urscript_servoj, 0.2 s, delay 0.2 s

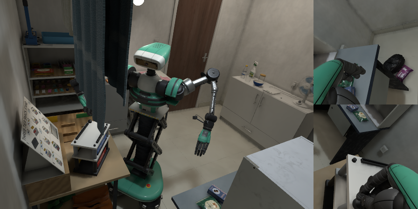R joints 81 76 -70 112 116 -72 -46, 411 -230 278, 0 0 -100, 19 98 0, 0, tips 15 53 121, 24 54 126, 5 41 119, -10 42 59, -21 41 53. L joints 61 147 -99 135 113 -20 -32, 171 482 151, -5 0 -100, -100 -1 5, 96, tips 15 12 123, 21 -106 124, 4 -106 125, -13 -107 122, -28 -104 102. Torso joints 313. Base. Camera 1298 556 1014, -83 -31 -47, -41 90 13
servoj([1.4140, 1.3312, -1.2209, 1.9543, 2.0269, -1.2525, -0.8054]) # right
rq_move(255) # right
set_thumb([0.015, 0.053, 0.121]) # right
set_index([0.024, 0.054, 0.126]) # right
set_middle([0.005, 0.041, 0.119]) # right
set_ring([-0.010, 0.042, 0.059]) # right
set_little([-0.021, 0.041, 0.053]) # right
servoj([1.0689, 2.5601, -1.7331, 2.3635, 1.9748, -0.3451, -0.5585]) # left
rq_move(0) # left
set_thumb([0.015, 0.012, 0.123]) # left
set_index([0.021, -0.106, 0.124]) # left
set_middle([0.004, -0.106, 0.125]) # left
set_ring([-0.013, -0.107, 0.122]) # left
set_little([-0.028, -0.104, 0.102]) # left
set_torso([0.313])
set_base([0.000, 0.000, 0.0000])

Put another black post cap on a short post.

servoj([1.3587, 1.4284, -1.2169, 1.9998, 2.1138, -1.3064, -1.0361]) # right
set_thumb([0.017, 0.062, 0.114]) # right
set_index([0.022, 0.046, 0.121]) # right
set_middle([0.005, 0.045, 0.120]) # right
set_ring([-0.010, 0.042, 0.058]) # right
set_little([-0.021, 0.041, 0.054]) # right
servoj([1.0708, 2.5624, -1.7361, 2.3643, 1.9752, -0.3452, -0.5620]) # left
set_base([0.000, 0.000, -0.0002])
